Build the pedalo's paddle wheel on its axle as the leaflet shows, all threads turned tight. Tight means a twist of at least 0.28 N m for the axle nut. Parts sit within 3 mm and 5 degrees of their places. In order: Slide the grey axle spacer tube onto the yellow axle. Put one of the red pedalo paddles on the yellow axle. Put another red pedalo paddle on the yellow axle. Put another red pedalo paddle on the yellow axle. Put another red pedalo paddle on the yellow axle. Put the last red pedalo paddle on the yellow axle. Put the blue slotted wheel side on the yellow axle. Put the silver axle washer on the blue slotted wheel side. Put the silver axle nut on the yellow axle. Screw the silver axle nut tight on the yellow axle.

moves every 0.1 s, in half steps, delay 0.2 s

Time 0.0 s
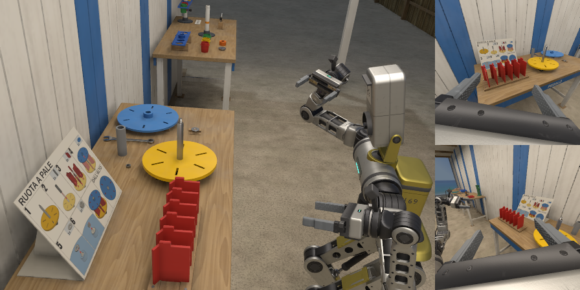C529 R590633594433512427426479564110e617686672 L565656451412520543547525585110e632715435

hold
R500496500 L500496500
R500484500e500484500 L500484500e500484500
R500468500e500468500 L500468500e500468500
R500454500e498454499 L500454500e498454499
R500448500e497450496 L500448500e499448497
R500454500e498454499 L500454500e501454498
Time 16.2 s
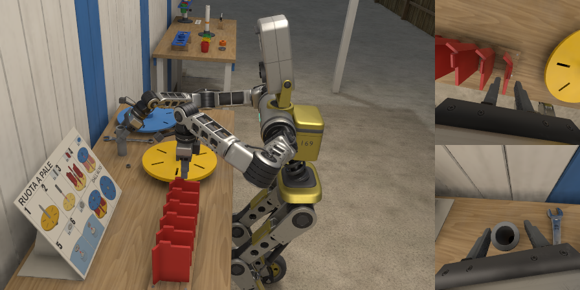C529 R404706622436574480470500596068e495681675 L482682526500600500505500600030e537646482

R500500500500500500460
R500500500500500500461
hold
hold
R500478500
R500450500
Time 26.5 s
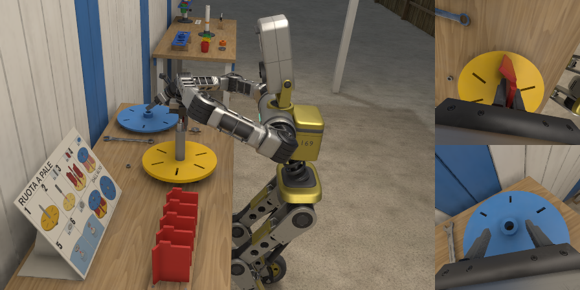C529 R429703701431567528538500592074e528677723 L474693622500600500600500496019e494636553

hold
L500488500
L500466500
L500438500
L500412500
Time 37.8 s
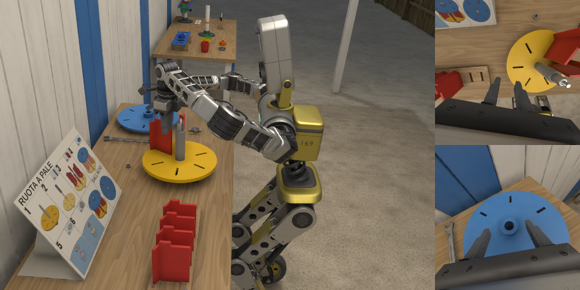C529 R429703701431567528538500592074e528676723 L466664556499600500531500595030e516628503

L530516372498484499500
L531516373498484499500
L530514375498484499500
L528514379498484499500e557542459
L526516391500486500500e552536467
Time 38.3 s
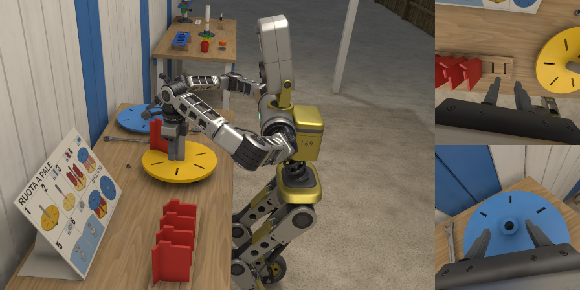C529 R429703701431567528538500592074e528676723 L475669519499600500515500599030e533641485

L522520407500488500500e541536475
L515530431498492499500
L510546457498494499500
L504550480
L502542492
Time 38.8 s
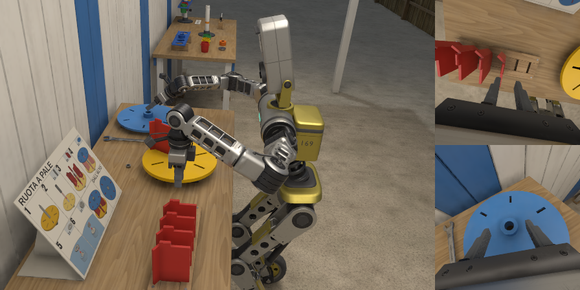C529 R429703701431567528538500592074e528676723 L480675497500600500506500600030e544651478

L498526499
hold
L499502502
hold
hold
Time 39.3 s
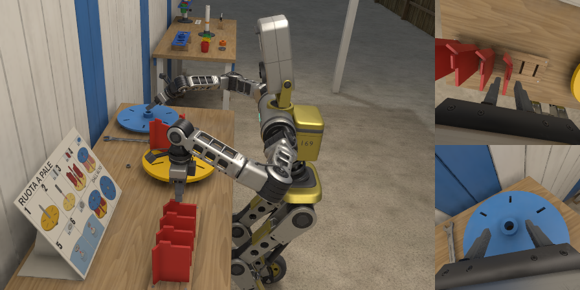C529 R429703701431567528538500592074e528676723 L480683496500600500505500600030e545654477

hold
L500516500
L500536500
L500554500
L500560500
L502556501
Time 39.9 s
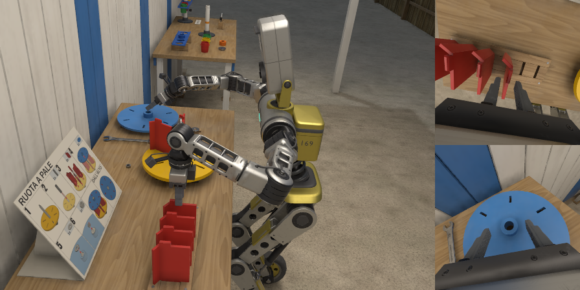C529 R429703701431567528538500592074e528676723 L480689496500600500505500600030e547656477

L500548500
L500536500
L500526500
L500514500
hold
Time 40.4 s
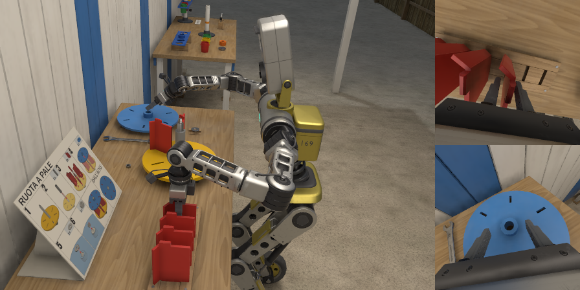C529 R429703701431567528538500592074e528676723 L480701496500600500505500600030e549660476

hold
L500500500500500500470
hold
hold
hold
hold
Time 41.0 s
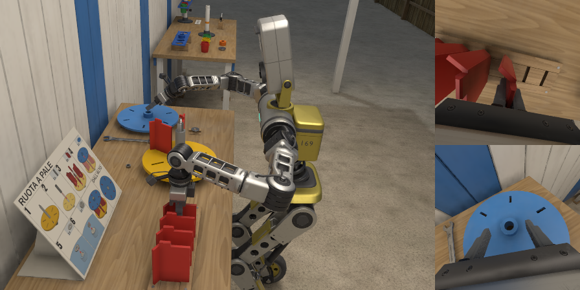C529 R429703701431567528538500592074e528676723 L480702496500600500504500600008e549660476

hold
L500474500
L502448501
L501430507500504500500
L502428517500512500500
L504444543500528500500
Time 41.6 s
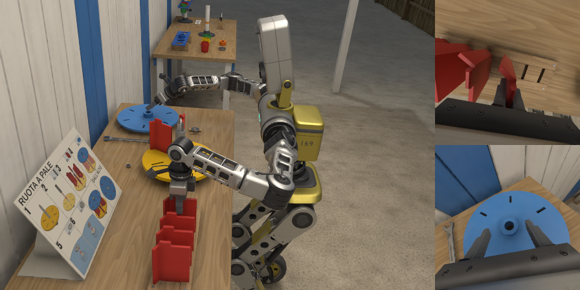C529 R429703701431567528538500592074e528676723 L481693496500600500506500600008e547658476

L509462571500546500500e483466509
L513476596500564500500e477464512
L516480612500574500500
L517490617501578498500
L518494620501580498500
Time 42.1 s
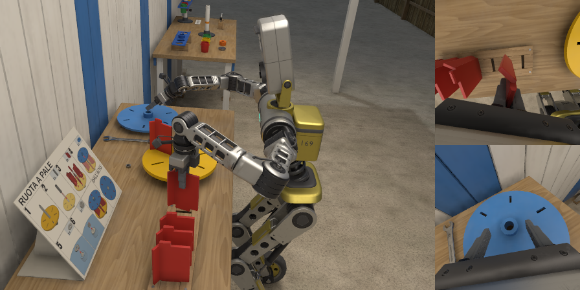C529 R429703701431567528538500592074e528676723 L483682517500600500550501587008e541650479

L520498621500580500500
L520500621502580501500e448454540
L520500621503580499500e443452549
L520500621501580498500e438454559
L519500623501580498500
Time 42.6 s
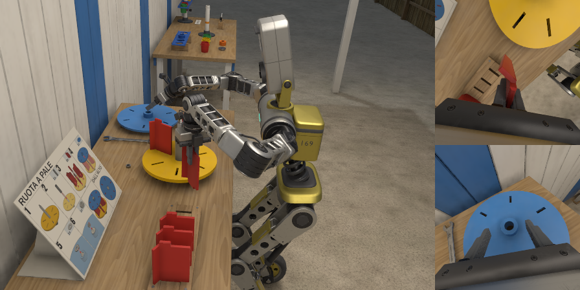C529 R429703701431567528538500592074e528676723 L488682549500600499596500529008e527638489

L516500623502580501500
L514500624502580501500
L512500623503580499500e436476595
L508500621503578499500e442482600
L507500616503574499500e448492602
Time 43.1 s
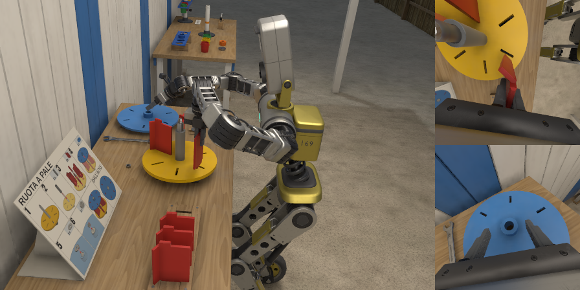C529 R429703701431567528538500592074e528676723 L493682581500600499590500457008e509629511

L502500604502566501500e459500594
L499502589502556501500
L498512565503542499500
L497524546501530498500
L498532524500516500500
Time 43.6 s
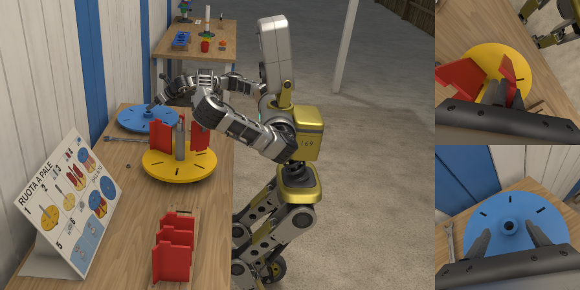C529 R429703701431567528538500592074e528676723 L494683607500600500553500415008e498629534

L500530509
L500518500
L500506500
hold
hold
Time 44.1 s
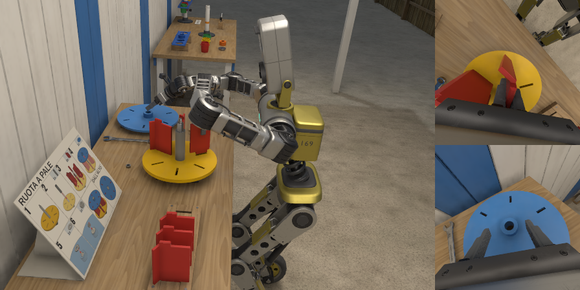C529 R429703701431567528538500592074e528676723 L493689610500600500546500411008e496632538

hold
L500502500
L500506500
L500512500
L500518500
L500520500
L500518500
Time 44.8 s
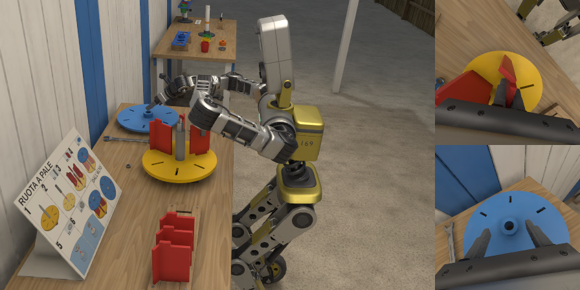C529 R429703701431567528538500592074e528676723 L493691610500600500547500411008e496633538

L500510500
hold
hold
L500500500
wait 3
L500500500500500500522
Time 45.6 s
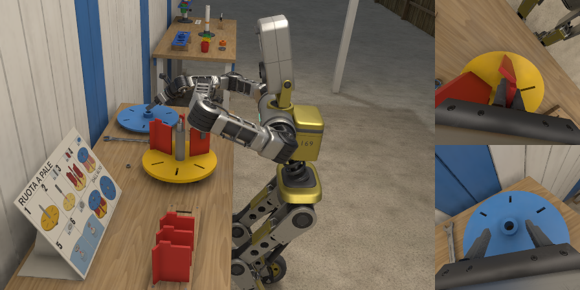C529 R429703701431567528538500592074e528676723 L493693610500600500547500412008e495634538

hold
hold
hold
L500492500
L500474500
L502448501
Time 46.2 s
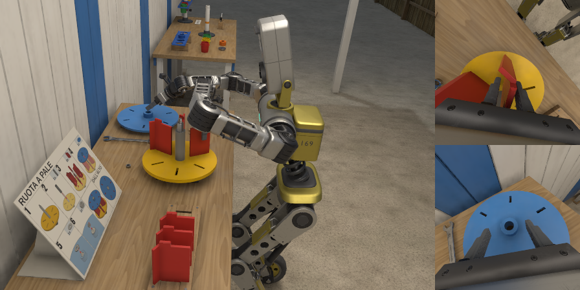C529 R429703701431567528538500592074e528676723 L493693610500600500547500412030e495634538

L500422500
L499408497
L499412490500496500500
L498430474500486500500e524468481
L494456449500470500500
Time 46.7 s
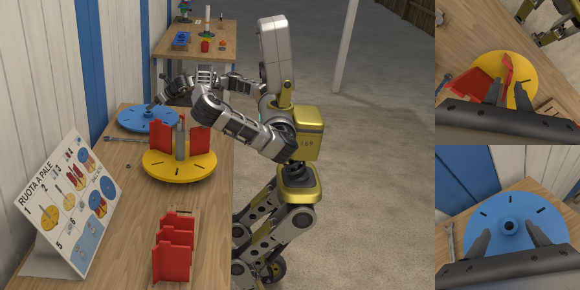C529 R429703701431567528538500592074e528676723 L493675609500600500547500412030e499627537

L491476422500454500500
L489492396500440500500
L486498380500430500500e545506394
L487500374500426500500e554512395
L487502374498426499500e559520402
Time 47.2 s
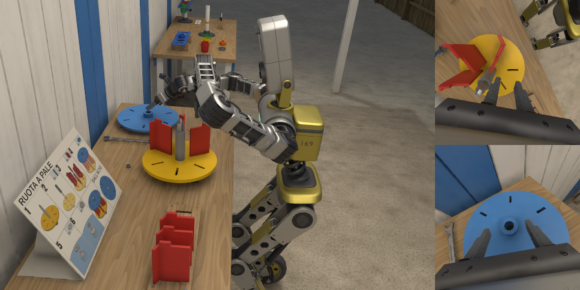C529 R429703701431567528538500592074e528676723 L491666586500600501582501442030e508625517

L486504373498426499500e560528412
L486504373498426499500e562534418
L487504371498426499500e561538427
L486506373497426501500e561542435
L486508373497426501500e558544445
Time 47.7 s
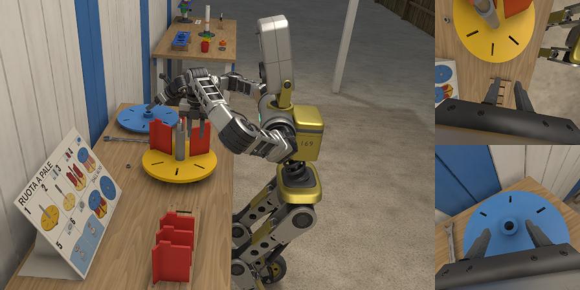C529 R429703701431567528538500592074e528676723 L488667555500600501600500501030e525633493

L486506373500426500500e553544454
L484506372500426500500e545542463
L484508372497426501500e542540470
L485508370497426501500e535532478
L484506372498428499500e534518484
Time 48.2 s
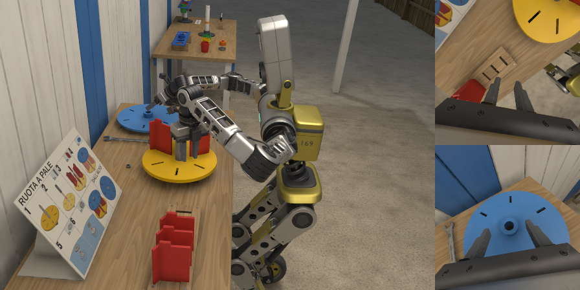C529 R429703701431567528538500592074e528676723 L484669521500600501576499565030e539645481

L486506378498430499500e528506490
L486508389497436501500e519502495
L488512406497446501500
L491522426497458501500
L494538453498474499500
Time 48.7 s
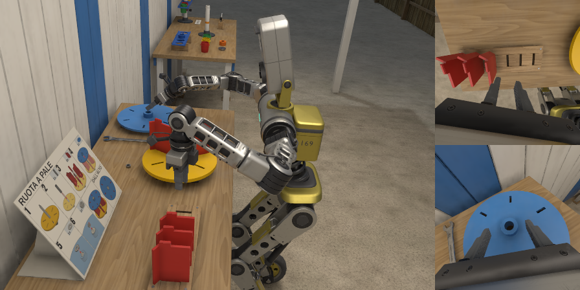C529 R429703701431567528538500592074e528676723 L481672490500600501522499598030e545649478

L495546477498488499500
L496540491497496501500
L499528497
L500514500
hold
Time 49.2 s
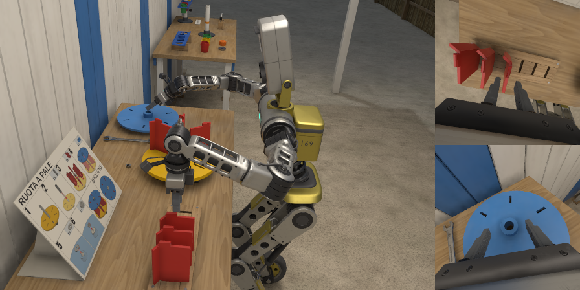C529 R429703701431567528538500592074e528676723 L480682481500600500505500600030e547654477

hold
hold
hold
L500516500
L499536502
L499552502
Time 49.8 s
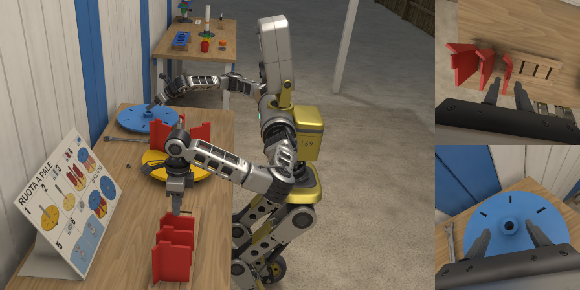C529 R429703701431567528538500592074e528676723 L480685481500600500505500600030e547654477

L500560500
L500558500
L500548500
L500536500
L500524500
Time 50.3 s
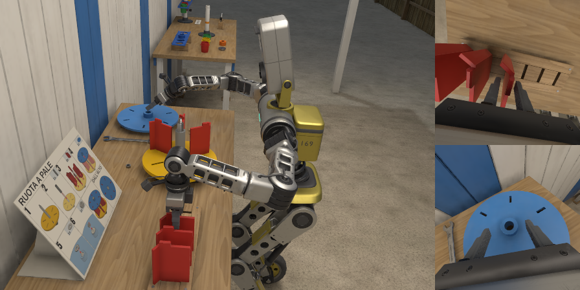C529 R429703701431567528538500592074e528676723 L480699481500600500505500600030e550660476

L500512500
L500504500
hold
L500500500500500500470
hold
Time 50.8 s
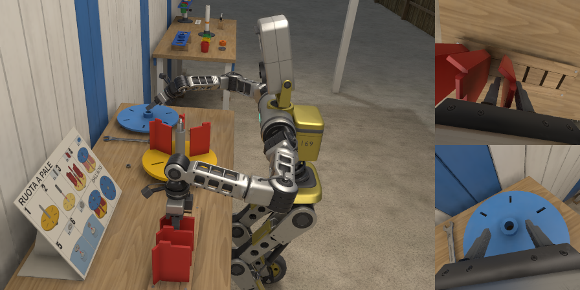C529 R429703701431567528538500592074e528676723 L480702481500600500505500600029e550661476

hold
hold
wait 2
L500476500
L499450502
L498430508
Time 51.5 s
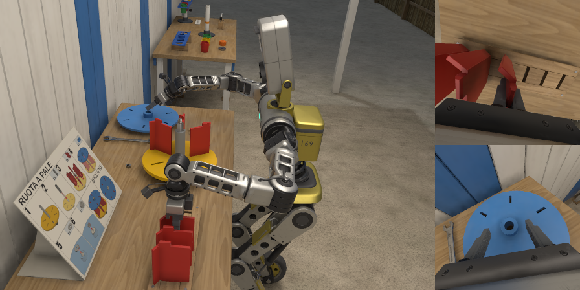C529 R429703701431567528538500592074e528676723 L480700481500600500505500600008e550660476

L496428516500498500500
L487442543500492500500
L480460573500488500500
L473474602500486500500
L469482618500482500500e454450525
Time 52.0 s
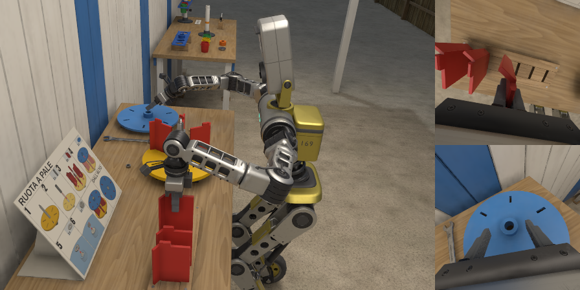C529 R429703701431567528538500592074e528676723 L477684490500600500500500600008e544653478

L467488626500480500500e448444533
L468494628500480500500e441448540
L467498630502482501500e437452547
L465500629502482501500e435454555
L465500629502482501500e432456565
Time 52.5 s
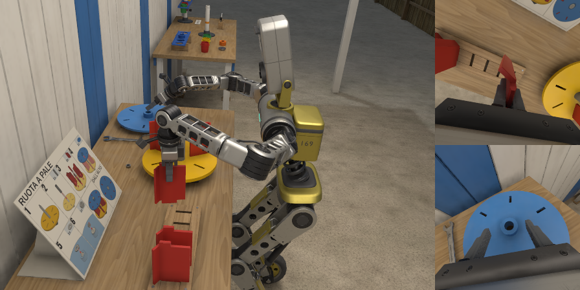C529 R429703701431567528538500592074e528676723 L469682523500600499483501598008e530639487

L465500629502482501500
L465498629502482501500
L465498629502482501500
L464500626502482501500
L465500620500484500500e449482600
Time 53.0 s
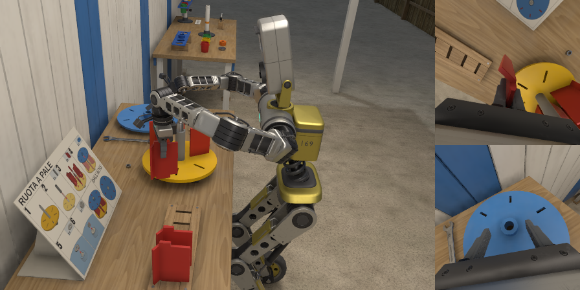C529 R429703701431567528538500592074e528676723 L459681558500600500466500594008e511630508

L470498607500486500500e459486594
L476500592501488503500e470494579
L481512567501492503500
L486526545502494501500
L492532523
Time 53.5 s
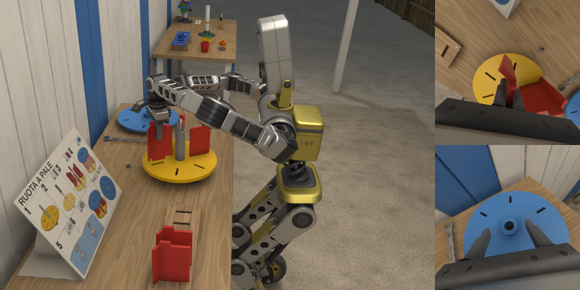C529 R429703701431567528538500592074e528676723 L452683586500600500455500589008e500628531

L498530508
L500518500500500500500
hold
hold
hold
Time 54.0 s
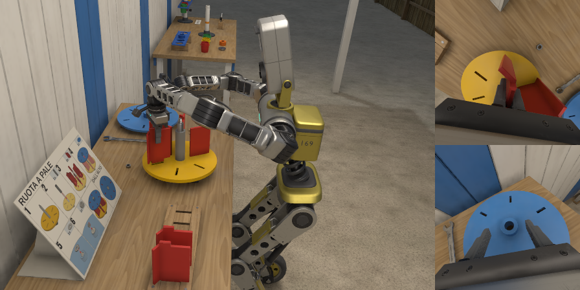C529 R429703701431567528538500592074e528676723 L451689588500600500454500589008e498630533

hold
L500502500
L500506500
L501512498
L501516498
L500518500
L500516500
